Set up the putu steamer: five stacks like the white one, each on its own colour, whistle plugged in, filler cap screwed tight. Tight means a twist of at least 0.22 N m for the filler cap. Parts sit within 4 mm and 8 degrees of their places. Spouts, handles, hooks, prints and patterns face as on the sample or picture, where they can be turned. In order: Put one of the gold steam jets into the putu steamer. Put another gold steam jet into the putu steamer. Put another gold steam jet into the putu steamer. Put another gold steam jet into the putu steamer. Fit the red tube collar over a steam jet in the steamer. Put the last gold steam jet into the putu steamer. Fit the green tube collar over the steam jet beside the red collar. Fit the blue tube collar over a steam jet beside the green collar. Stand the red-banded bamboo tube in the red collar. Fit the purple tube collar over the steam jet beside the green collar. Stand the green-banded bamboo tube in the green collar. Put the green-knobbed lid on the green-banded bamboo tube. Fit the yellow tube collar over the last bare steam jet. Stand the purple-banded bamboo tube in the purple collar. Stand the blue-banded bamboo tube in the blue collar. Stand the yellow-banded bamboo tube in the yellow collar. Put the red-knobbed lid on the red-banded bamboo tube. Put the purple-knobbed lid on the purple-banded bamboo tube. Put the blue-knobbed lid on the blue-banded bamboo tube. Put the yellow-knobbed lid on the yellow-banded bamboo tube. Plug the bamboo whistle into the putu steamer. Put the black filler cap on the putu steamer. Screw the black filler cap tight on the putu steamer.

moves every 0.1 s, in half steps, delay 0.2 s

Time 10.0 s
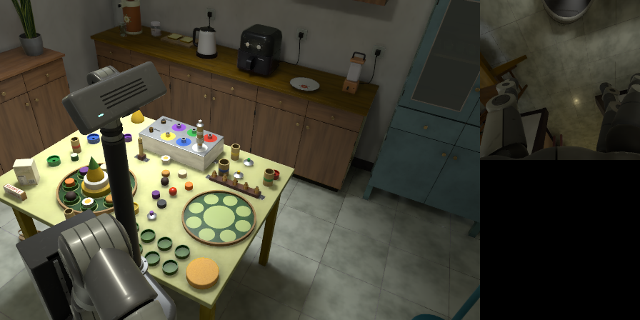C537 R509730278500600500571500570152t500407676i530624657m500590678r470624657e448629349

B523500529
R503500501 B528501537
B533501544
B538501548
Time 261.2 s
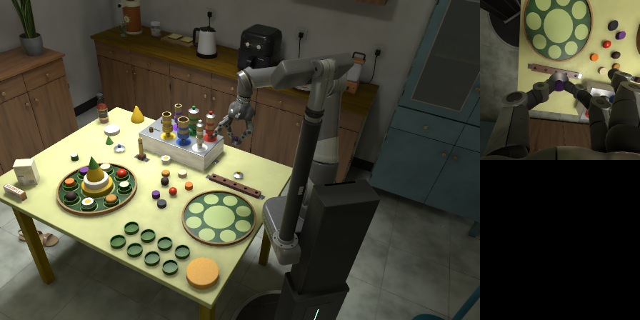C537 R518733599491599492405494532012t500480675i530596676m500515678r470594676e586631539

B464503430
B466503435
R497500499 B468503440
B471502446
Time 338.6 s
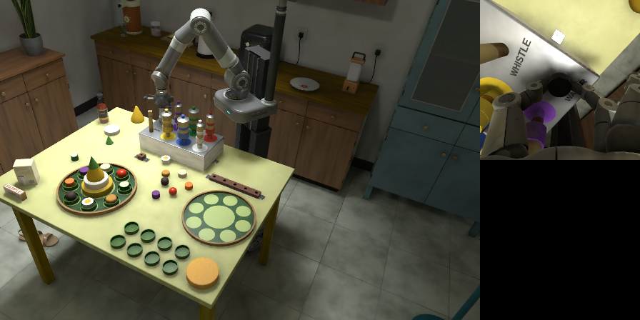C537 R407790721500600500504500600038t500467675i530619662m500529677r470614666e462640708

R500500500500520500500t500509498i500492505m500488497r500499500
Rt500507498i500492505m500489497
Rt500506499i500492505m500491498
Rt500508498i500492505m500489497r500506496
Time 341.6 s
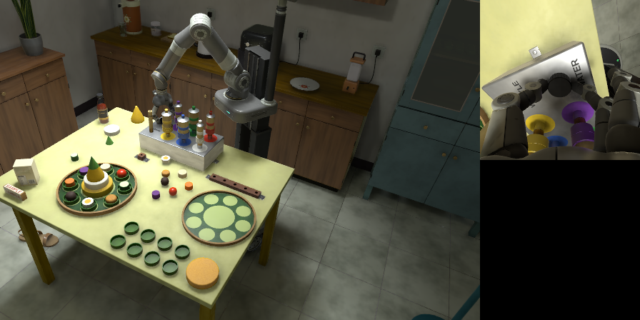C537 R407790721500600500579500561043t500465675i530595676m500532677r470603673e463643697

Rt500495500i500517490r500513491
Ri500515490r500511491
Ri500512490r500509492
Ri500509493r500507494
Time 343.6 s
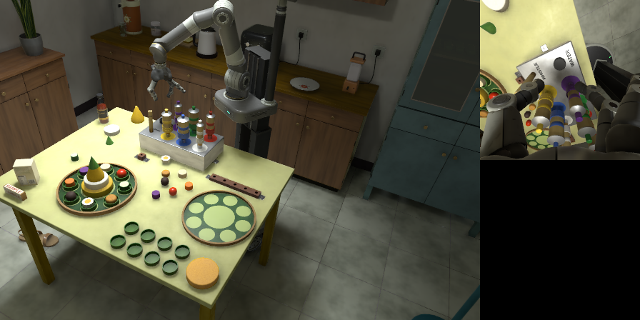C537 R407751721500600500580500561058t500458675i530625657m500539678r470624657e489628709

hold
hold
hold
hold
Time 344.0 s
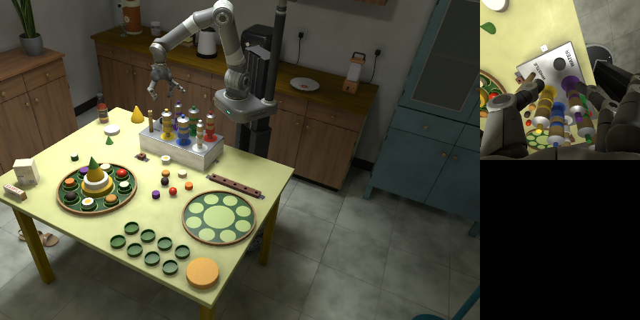C537 R407751721500600500580500561058t500458675i530625657m500539678r470624657e489628709

hold
hold
hold
hold
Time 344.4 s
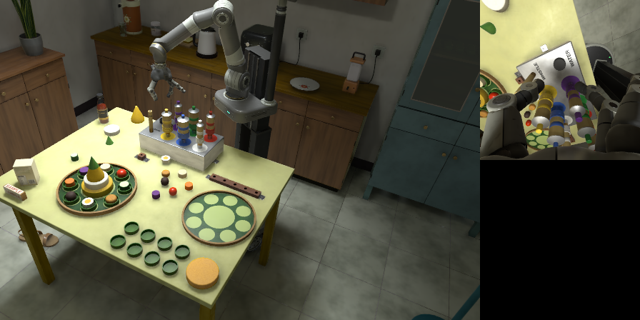C537 R407751721500600500580500561058t500458675i530625657m500539678r470624657e489628709

done
